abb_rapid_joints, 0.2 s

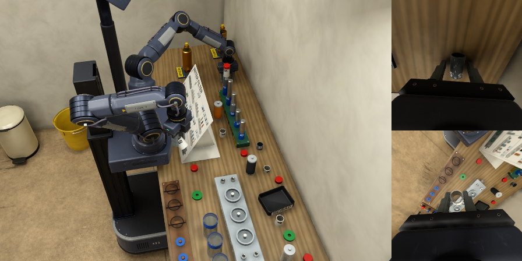R joints -11 -36 -16 113 -30 99 38, 172 -372 395, 0 0 -100, 71 70 0, 31. L joints 38 63 31 69 -57 58 -78, 559 382 18, 0 0 -100, 100 3 0, 52. Torso joints 573. Base. Camera 85 -1281 1416, 11 67 -73, 98 -18 -2
T_ROB_R: MoveAbsJ [-11.2,-35.9,-16.3,113.3,-29.9,99.2,37.7], vmax, fine, tool0;
T_ROB_R: g_MoveTo 31.0;
T_ROB_L: MoveAbsJ [37.9,62.8,30.9,68.7,-56.5,58.1,-78.4], vmax, fine, tool0;
T_ROB_L: g_MoveTo 52.3;
Set_torso [573.0];
Set_base [0.0,0.0,0.0];

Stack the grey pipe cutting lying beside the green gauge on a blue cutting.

T_ROB_R: g_MoveTo 0.0;
T_ROB_L: MoveAbsJ [37.9,62.7,30.8,69.0,-56.7,57.8,-78.1], vmax, fine, tool0;
T_ROB_L: g_MoveTo 14.9;
Set_base [0.0,-0.2,0.0];
